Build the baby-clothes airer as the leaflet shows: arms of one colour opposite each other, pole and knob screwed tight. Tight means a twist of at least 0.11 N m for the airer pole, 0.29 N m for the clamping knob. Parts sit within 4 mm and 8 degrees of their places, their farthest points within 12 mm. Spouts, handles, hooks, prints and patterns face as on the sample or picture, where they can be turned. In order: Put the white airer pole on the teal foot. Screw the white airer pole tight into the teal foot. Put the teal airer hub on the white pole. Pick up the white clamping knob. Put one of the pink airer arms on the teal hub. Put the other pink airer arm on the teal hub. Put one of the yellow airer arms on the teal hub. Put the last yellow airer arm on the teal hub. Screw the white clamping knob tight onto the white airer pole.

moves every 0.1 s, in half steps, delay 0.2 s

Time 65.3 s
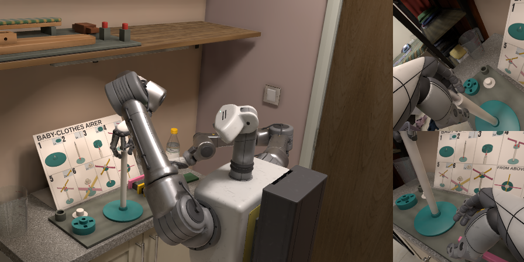C521 R480709630470576443412500547044t514521634i526581635m506581635r489543571e600665673 L448668615500600500576500565030t515472634i526426636m507427635r489457571e459593549

L500498496500520500500t501494500i500505500m500506500
L500498496500542500500t501494499i499503499m500503499
L500498496500568500500t502482494i499508497m499508496r500500498
L500498496500592500500t502478492i498510496m499509495r500500497e469472441
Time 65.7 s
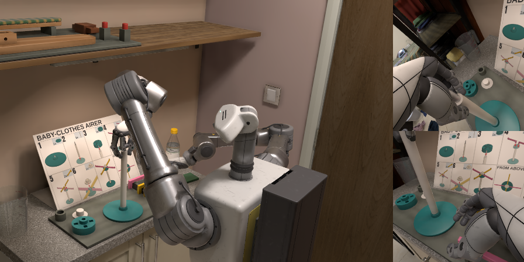C521 R480709630470576443412500547044t514521634i526581635m506581635r489543571e600665673 L448668615500600500583500556019t515468635i526433636m507432636r489457571e458591547

L499498494500606500500t502478492r500500497
L499496494502614499500t503472488i498513495m500511495r500500497
L497496495502616499500t503468486i498516494m500513494r500500497e424504412
L498496496502614499500t503468486r500500497
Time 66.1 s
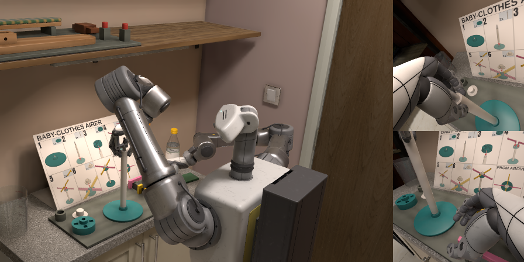C521 R481709630470576443412500547044t514521634i526581635m506581635r489543571e600665673 L448668615500600499600500503014t516465634i525435635m506434634r489457569e452587537

L498496496500614500500t503469487r500500497
L498496496502616499500t502472488i497514495m499512495r500499497
L498496496501614497500t502475490i497512496m499511496r500499497e403588433
L498496496501602497500t501478492i497511497m500509497r500499497
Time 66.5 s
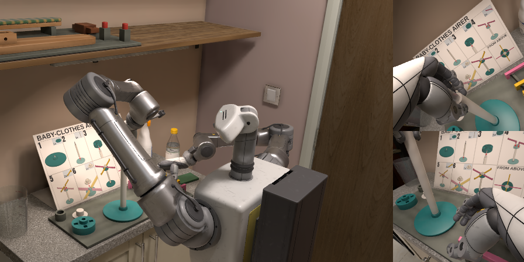C521 R480709629470576443412500547044t514521634i526581635m506581635r489543571e600665673 L448668615500600499571500430013t516464634i527435635m507434634r489457565e436591519

L499496498502584499500t501481493i497510497m500508497r500499498
L499496498504552498500t501483494i497509497m500507497
Lt500485495i498507497m500505498r500498499
L499496498501504497500t500487496i498507498
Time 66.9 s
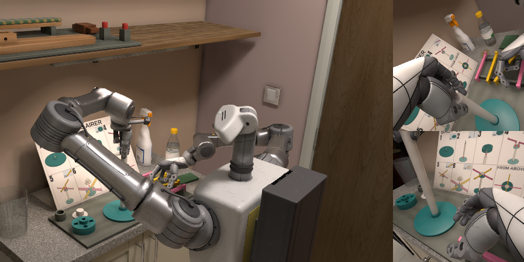C521 R480709630470576443412500547044t514521634i526581635m506581635r489543571e601665673 L448668615499600499508499400014t516465634i526435635m507434634r489455561e419607509

Lt500487496
Lt500484495i498509497m500506498
Lt500487496i499507498m500505498
L501498497500496500500t500495499i500502499m500502499
